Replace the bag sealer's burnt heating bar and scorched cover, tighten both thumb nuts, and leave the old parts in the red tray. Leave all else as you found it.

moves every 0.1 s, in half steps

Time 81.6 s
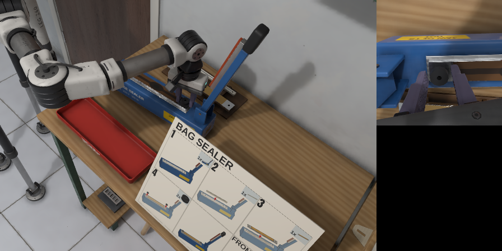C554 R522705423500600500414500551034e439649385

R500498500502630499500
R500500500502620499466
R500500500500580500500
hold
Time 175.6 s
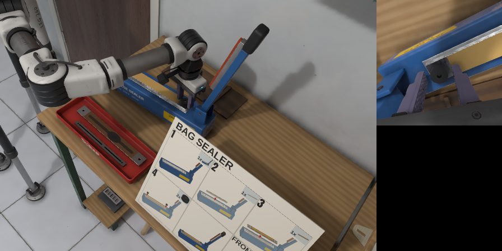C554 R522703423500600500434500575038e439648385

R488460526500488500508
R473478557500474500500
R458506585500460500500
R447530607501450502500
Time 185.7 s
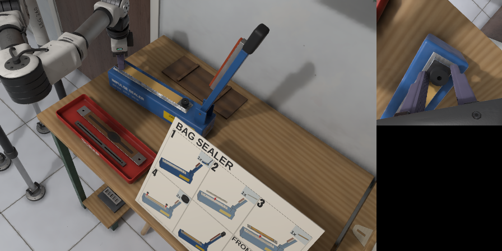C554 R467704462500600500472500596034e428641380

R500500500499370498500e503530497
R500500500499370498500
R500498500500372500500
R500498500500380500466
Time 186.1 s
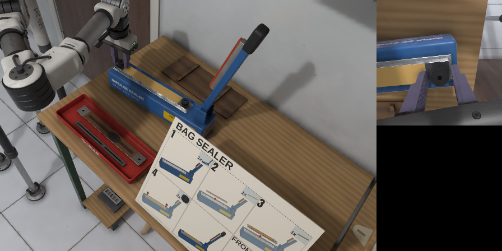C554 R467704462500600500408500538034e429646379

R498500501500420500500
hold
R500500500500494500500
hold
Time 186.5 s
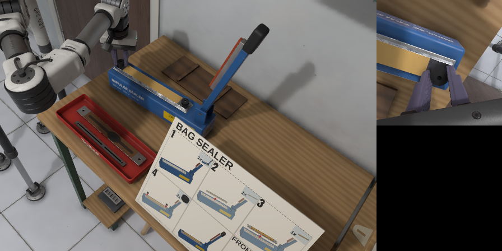C554 R467704462500600500400500504023e429648379

hold
R500500500500510500500
R500500500500550500500e501496502
R500500500500596500500
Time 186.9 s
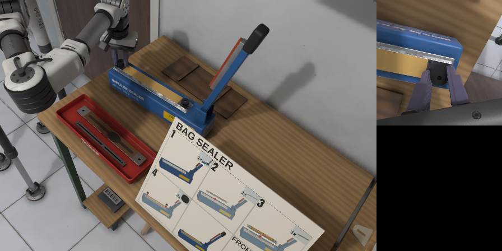C554 R467704462500600500403500525023e429648379

R500500500500622500500
R500500500500628500500
R500500500501630502500e497476503
R500500500501630502500
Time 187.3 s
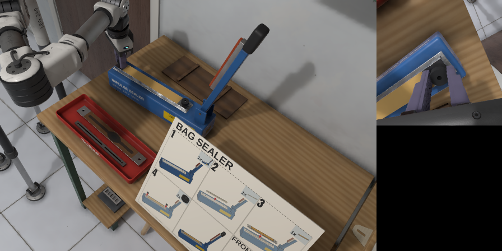C554 R467704462500600500459500591023e428643380

R500500500501630502500
R500500500500630500500
R500500500500630500500e494472502
R502500499500630500500
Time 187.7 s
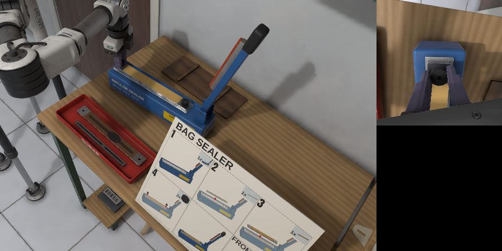C554 R467704462500600500545500589023e428636380

R502500499500630500500
R502500499500630500500
R501500498501628502500
R499500498501620502511e493470506
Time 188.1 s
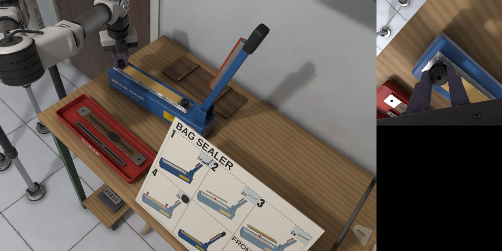C554 R467704462500600500598500521023e427629382

R499500498500580500500
R499500498500534500500
hold
hold
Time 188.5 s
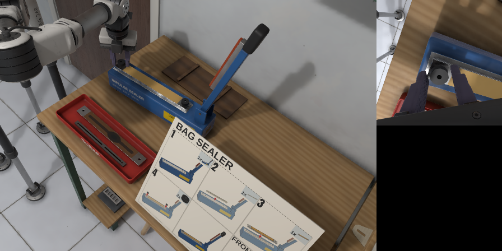C554 R467704461500600500600500496034e426627383

hold
R501500502500492500500
R501500502500452500500
R500500500500408500500
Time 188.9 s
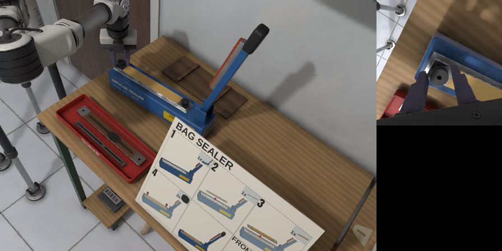C554 R467704462500600500599500517034e426628382

R500500500500382500500
R500500500499378498500e506540492
R500500500499376498500
R500502500500376500500
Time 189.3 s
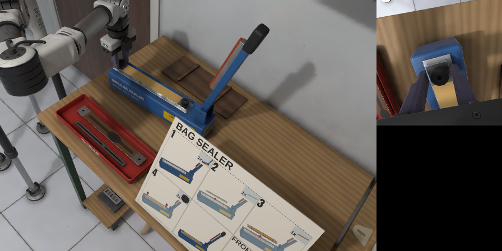C554 R467704462500600500561500579034e427635381

R502500499500376500500
R500500500499378498500
R500500500499378498500
R498500501500376500500
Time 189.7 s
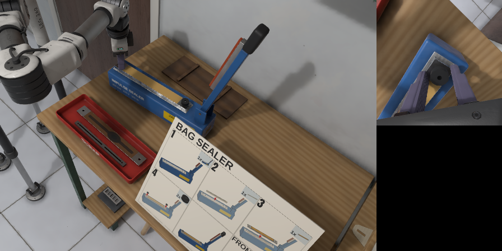C554 R467704462500600500471500596034e428640380

R500500500500376500500e505532497
R500500500499376498500
R500500500499376498500
R500500500500376500500
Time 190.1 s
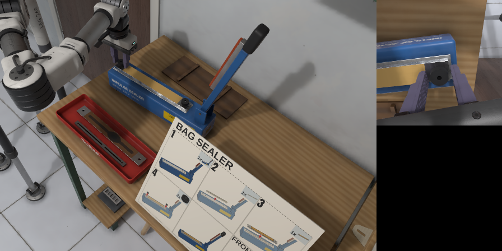C554 R467704462500600500408500540034e429646379

R500500500500378500500
R500502500500378500500e504528499
R500502500499376498500
R500500500499376498500
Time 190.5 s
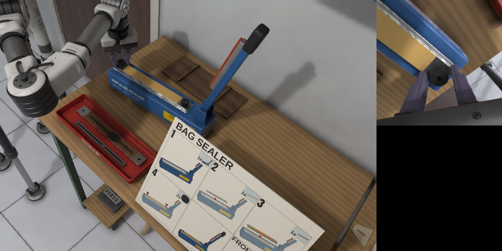C554 R467704462500600500410500457034e430651379

R500498500500376500500
R500500500500376500500
R500502500500376500500
R500500500499384498466
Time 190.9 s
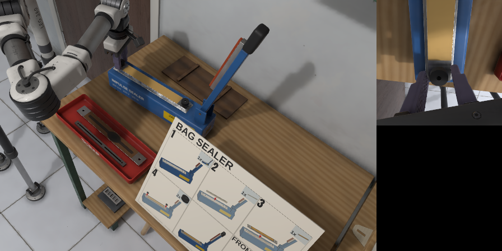C554 R467704462500600500473500404034e430655379

R500500500500424500500e505516503
hold
R500500500500496500500
hold
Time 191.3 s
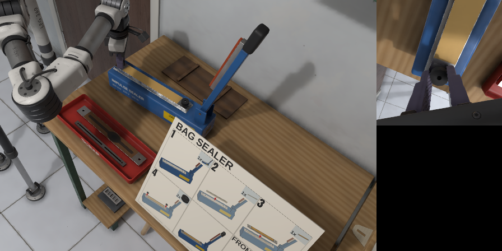C554 R467704462500600500496500400023e430657379

hold
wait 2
R500500500500548500500
R500500500500594500500
R500500500500622500500
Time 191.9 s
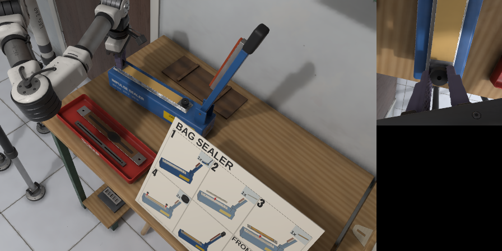C554 R467704462500600500466500406023e430655379

R500500500500622500500
R500500500501624502500e498482501
R500500500501624502500
R500500500501624502500
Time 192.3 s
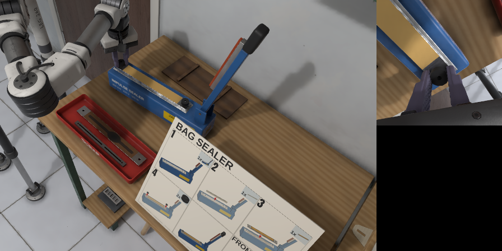C554 R467704462500600500407500464023e430651379

R500500500501624502500e499480502
R500500500501624502500
R500500500501624502500
R500500500501624502500
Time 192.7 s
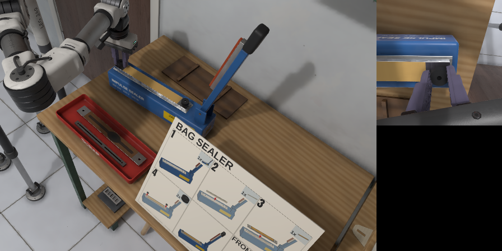C554 R467704462500600500412500547023e429646379

R500500500501624502500e496480499
R500500500501622502500
R500500500501622502500
R500500500502624499500
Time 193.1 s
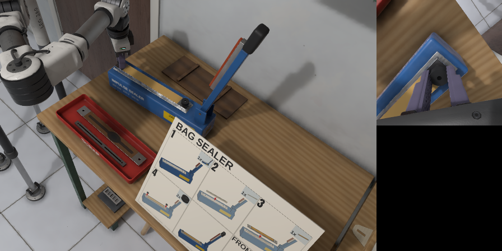C554 R467704462500600499467501594023e429641380

R500500500502624499500e492474502
R500500500502624499500
R500500500502624501500
R500500500502624501500e493474504
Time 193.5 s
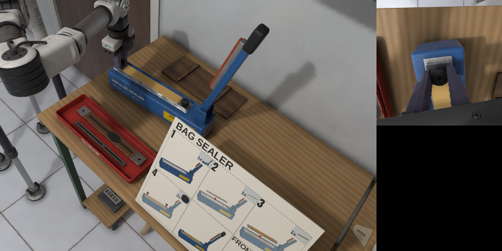C554 R467704462500600500559500581023e428635381

R500500500500624500500
R499500498500624500500
R499500498500616500511
R499500498500576500500e497484505
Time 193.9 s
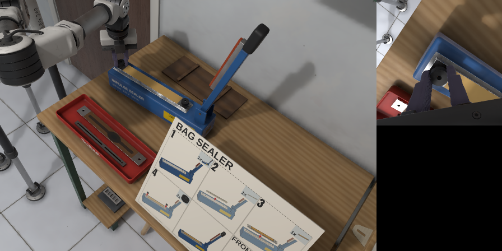C554 R467704462500600500600500510023e426628382

hold
hold
hold
hold
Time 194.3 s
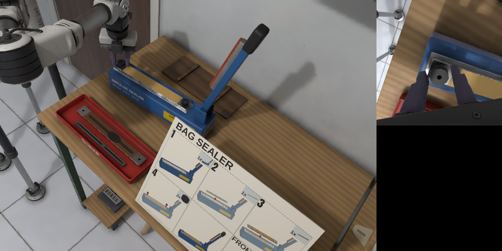C554 R467705461500600500600500496034e426628382

R502500501500492500500
R500500500500452500500
R500500500500408500500
R500500500500380500500
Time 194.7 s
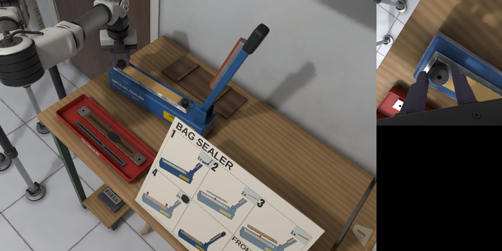C554 R467704461500600500599500517034e427630382

R501500502500374500500
R500500500500374500500e506538492
R500500500499374498500
R500500500499374498500
